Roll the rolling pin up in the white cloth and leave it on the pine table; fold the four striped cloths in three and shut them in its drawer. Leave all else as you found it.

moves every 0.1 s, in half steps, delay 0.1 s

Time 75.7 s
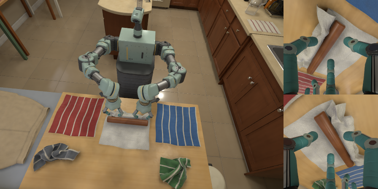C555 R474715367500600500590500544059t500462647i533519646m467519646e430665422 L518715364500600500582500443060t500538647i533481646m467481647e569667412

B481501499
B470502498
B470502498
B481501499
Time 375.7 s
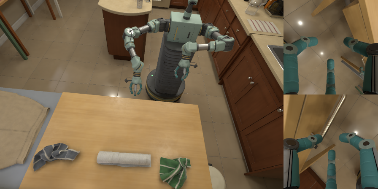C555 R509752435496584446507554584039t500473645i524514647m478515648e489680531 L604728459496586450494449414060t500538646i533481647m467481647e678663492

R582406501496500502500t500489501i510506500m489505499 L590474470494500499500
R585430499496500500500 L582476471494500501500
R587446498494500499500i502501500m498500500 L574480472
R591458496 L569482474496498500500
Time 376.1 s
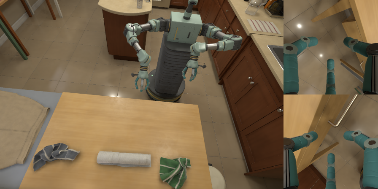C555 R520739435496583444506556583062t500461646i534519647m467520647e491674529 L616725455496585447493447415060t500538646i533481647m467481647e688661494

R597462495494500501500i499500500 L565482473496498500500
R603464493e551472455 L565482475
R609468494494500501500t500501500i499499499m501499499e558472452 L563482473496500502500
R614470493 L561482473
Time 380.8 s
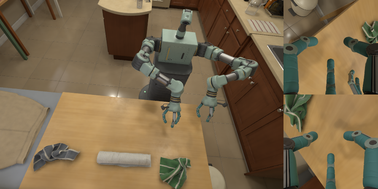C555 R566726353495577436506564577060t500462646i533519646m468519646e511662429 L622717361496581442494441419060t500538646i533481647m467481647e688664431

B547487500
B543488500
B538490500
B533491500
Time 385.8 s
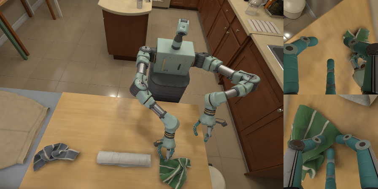C555 R555741304493577436508564576025t500479647i518510647m482510647e511679391 L611717332496581441494441419060t500538646i533481647m467481647e676664398

R498498500500526500500m500501500
R498498500500528500500
R498498498500528500500
R498498498500528500500
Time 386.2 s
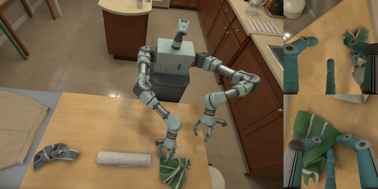C555 R555741304486577438517564575025t500479647i518510647m482510647e516679390 L611717332496581442494441419060t500538646i533481647m467481647e676664398

R498498498500528500500
R498498498500528500500
R496498500498528500500
R496498500498528500500 L498498502
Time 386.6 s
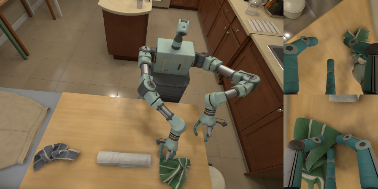C555 R555741303476577441528564572026t500479647i518511647m482510647e523680390 L611717332496581441494441419060t500538646i533481647m467481647e676664398

R496498500498528500500
R496498500500526500500
R498498500500524500500i502502501
R498498502
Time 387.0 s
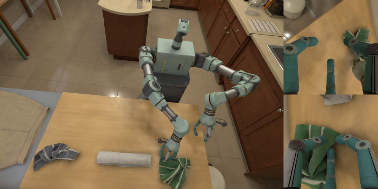C555 R554741302468577444539564566025t500479647i518511647m482511647e531681390 L611717332496581441494441419060t500538646i533481647m467481647e676664398

hold
hold
hold
hold
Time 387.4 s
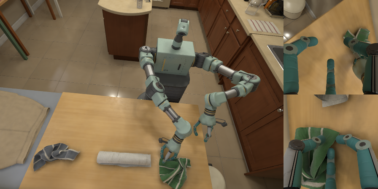C555 R554741302464577447543564563026t500479647i518510647m482511647e535683391 L611717332496581442494441419060t500538646i533481647m467481647e676664398

hold
R496498502500494500500
R494498497500486500500t500501500i499500500m501499500
R492498495500480500500i499500500
R491498493500478500500
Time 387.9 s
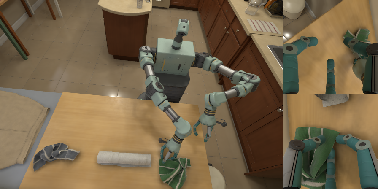C555 R554741302466577446541564565025t500480647i518510647m482510647e532682390 L611717332496581441494441419060t500538646i533481647m467481647e676664398

R493498493500478500500i499500500
R492496495498478500500t500501500
R494496497498478500500i499500500
R494496497498478500500
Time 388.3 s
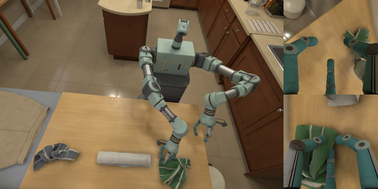C555 R554741300472577442533564569023t500481647i517510646m483510646e527682390 L611717332496581442494441419060t500538646i533481647m467481647e676664398

R496498500500478498500
R496498500500478498500
R498498502500478498500
R496496502500478500500
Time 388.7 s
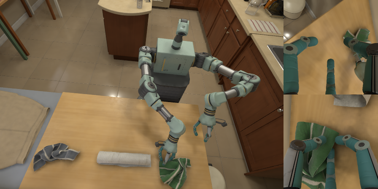C555 R553741299480577439525564573022t500481647i516510646m483510646e521681390 L611717332496581442494441419060t500538646i533481647m467481647e676664398

R496496502500478500500i501500500
R496496500500478500500
R496498500500478500500
R496498500500480500500
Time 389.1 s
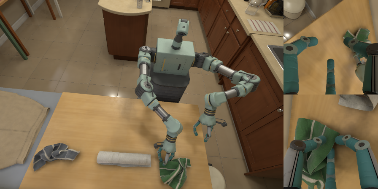C555 R553741299486577437517564575022t500481647i517510646m483510646e517681390 L611717332496581442494441419060t500538646i533481647m467481647e676664398

hold
R500496504500492500500
R500496504
hold
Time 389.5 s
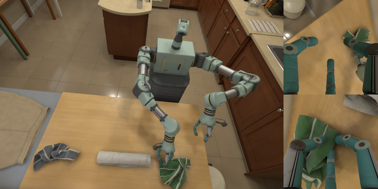C555 R553741299491577436510564576022t500481647i517510646m483510646e514681390 L611717332496581442494441419060t500538646i533481647m467481647e676664398

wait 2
R498498504t500502500i498499500m502499500
R500500504502500498500t500508497i491495496m509495496
R500500504504500498500t500517492i480488488m520488488
R500500504506500499500t500524486i472484479m529484479
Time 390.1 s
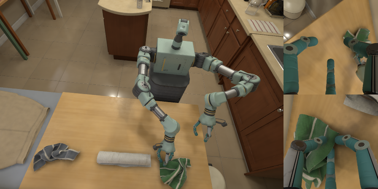C555 R553741299492577437510564576018t500483646i515509646m485508646e514681390 L611717332496581442494441419060t500538646i533481647m467481647e676664398

R500498504506500499500
R500498504506500499500t500517490i478488484m523488483
R502498502506500499500
R502500504506500499500
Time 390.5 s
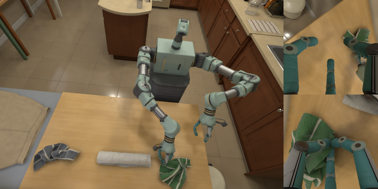C555 R553741299492579439510561578002t500491643i508504642m491504642e515682390 L611717332496581442494441419060t500538646i533481647m467481647e676664398

R502500504506500499500
R500500504506500499500i478488483
R500498504m524487483
hold
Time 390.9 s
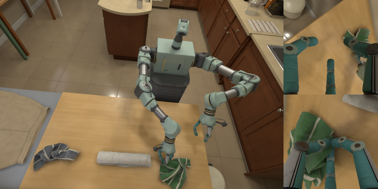C555 R554742299493581442510558581002t500491643i508504642m491504642e517682390 L611717332496581442494441419060t500538646i533481647m467481647e676664398

hold
Rt500517489
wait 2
R498494504
R497490506500498500500
R497484508
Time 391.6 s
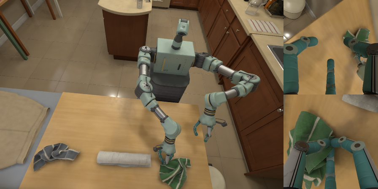C555 R554742299493582443510558581002t500491643i508503642m491504643e517682390 L611717332496581442494441419060t500538646i533481647m467481647e676664398

R497480510500496500500
R499478512500496500500
R499478512500494500500
R499478512500494500500
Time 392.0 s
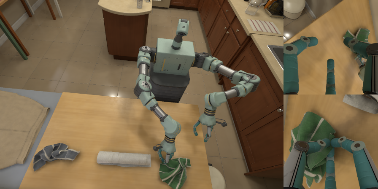C555 R554739300494582443509557581002t500491643i508503642m491504643e515680390 L611717332496581442494441419060t500538646i533481647m467481647e676664398

R499478512
R497480510500496500500
R497484510
hold
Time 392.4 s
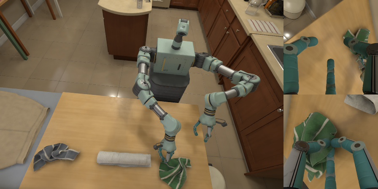C555 R554736301495582443506557582002t500491643i508503642m491504643e513678391 L611717332496581442494441419060t500538646i533481647m467481647e676664398

hold
R500496504
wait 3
R499488506
R503480506
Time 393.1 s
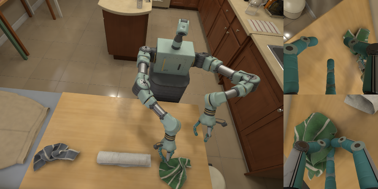C555 R554736301496582443506557582002t500491643i508503642m491504643e513677391 L611717332496581442494441419060t500538646i533481647m467481647e676664398

R507466511498500500500
R511456513496500500500
R512446515
R510442515496500500500
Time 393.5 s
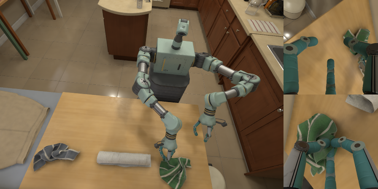C555 R555732302496582442506558581002t500491643i508503642m491504643e513675391 L611717332496581442494441419060t500538646i533481647m467481647e676664398

R510440515
R512438517496500500500
R512436517496500502500
R512434519496500502500
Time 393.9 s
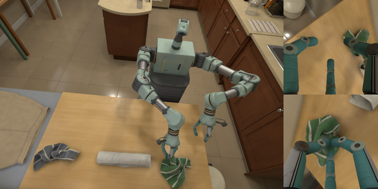C555 R557723304496580441506559580002t500491643i508503642m491504643e513669392 L611717332496581442494441419060t500538646i533481647m467481647e676664398

R510430519496500502500
R510430519496500500500
R510426519494500499500
R510424519494500499500
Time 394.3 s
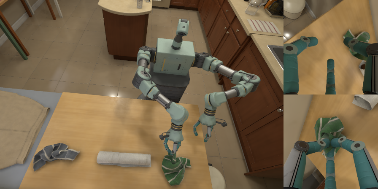C555 R559713307495579439506561579002t500491643i508503642m491504643e513663394 L611717332496581442494441419060t500538646i533481647m467481647e676664398

R510420521494500499500
R512416521494500501500
R511414523494500501500
R511412523494500501500
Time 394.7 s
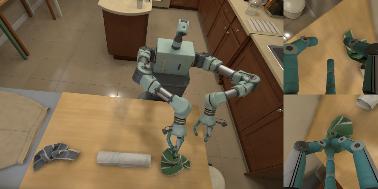C555 R561700310495577436506564577002t500491643i508503642m491504643e514654397 L611717332496581442494441419060t500538646i533481647m467481647e676664398

R509410523492500501500
R507410523
R507408523492500499500
R505408525492500499500
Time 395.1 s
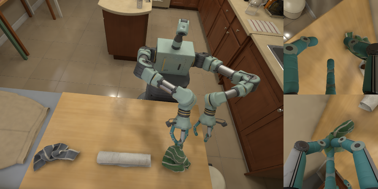C555 R563686313495574433505567574002t500491643i508503642m491504643e515646401 L611717332496581442494441419060t500538646i533481647m467481647e676664398

R503410525492500499500
R501410524492500501500
R499412524494500501500
R499412524492500501500
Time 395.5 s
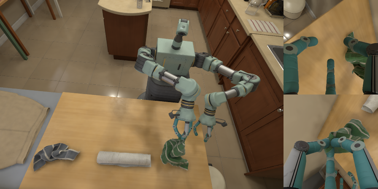C555 R564672316495572430506570571002t500491643i508503642m491504643e516639405 L611717332496581442494441419060t500538646i533481647m467481647e676664398

R499414526492500501500
R497412526492500499500
R497412526492500499500
R497412526492500501500
